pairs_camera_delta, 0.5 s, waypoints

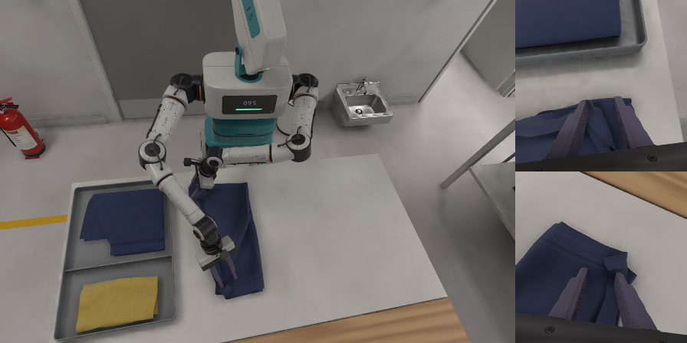R -110 390 1134, 22 81 54, -84 44 -32, 44. L -273 90 1313, -46 56 69, -23 -83 51, 44. Base. Camera 1194, 11 -55 -83

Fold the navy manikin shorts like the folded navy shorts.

R: position x=-11 y=-3 z=-34 rotation rx=-0.1 ry=+0.1 rz=-0.2 | L: position x=-6 y=-33 z=-13 rotation rx=+0.2 ry=+0.0 rz=+0.2
